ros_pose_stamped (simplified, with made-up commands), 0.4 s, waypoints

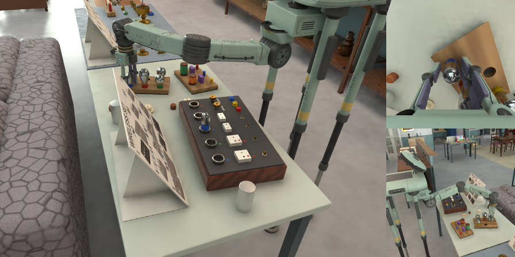R 785 -258 49, 0 0 -100, -78 -62 0, 44. Base. Camera 960 1015 727, -29 -75 -60, -94 34 3
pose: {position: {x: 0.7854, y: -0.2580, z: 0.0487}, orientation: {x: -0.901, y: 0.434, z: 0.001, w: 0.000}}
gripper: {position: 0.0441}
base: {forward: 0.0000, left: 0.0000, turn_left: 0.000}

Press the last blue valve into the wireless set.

pose: {position: {x: 0.7851, y: -0.2574, z: 0.0479}, orientation: {x: -0.901, y: 0.434, z: -0.003, w: 0.000}}
gripper: {position: 0.0158}
base: {forward: 0.0000, left: 0.0002, turn_left: 0.000}
